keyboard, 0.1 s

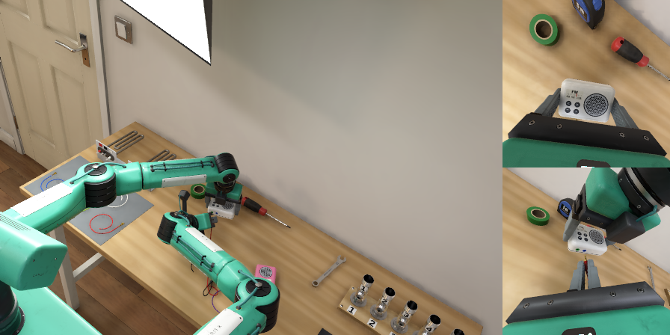R 14 1119 1002, 53 52 67, 79 -58 -18, 7. L 46 1125 1070, 4 99 16, 98 0 -22, 89. Camera 1213, 8 66 75, 99 -13 0

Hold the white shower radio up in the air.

R> r1 w1 x6 L> x10
